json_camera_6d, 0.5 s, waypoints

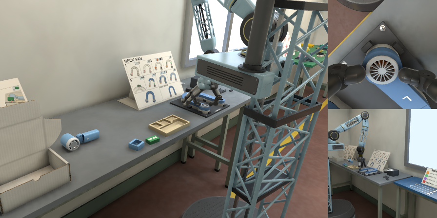R 232 -22 1529, -6 91 40, -100 -4 -8, 45, tips 0 -35 158, 30 118 162, 0 33 160, -30 119 161. Base. Camera 626, 7 -91 -40
{"arm": {"position": [0.232, -0.022, 1.529], "rotation": [0.056, 0.405, -0.912, -0.996, -0.035, -0.077], "gripper": 0.045, "thumb": [0.000, -0.035, 0.158], "index": [0.030, 0.118, 0.162], "middle": [0.000, 0.033, 0.160], "ring": [-0.030, 0.119, 0.161]}, "base": [0.000, 0.000, 0.000]}

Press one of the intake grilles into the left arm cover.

{"arm": {"position": [0.233, -0.030, 1.526], "rotation": [0.056, 0.405, -0.912, -0.996, -0.035, -0.077], "gripper": 0.037, "thumb": [0.000, -0.033, 0.157], "index": [0.030, 0.125, 0.157], "middle": [0.000, 0.029, 0.159], "ring": [-0.030, 0.124, 0.157]}, "base": [0.000, 0.000, 0.000]}
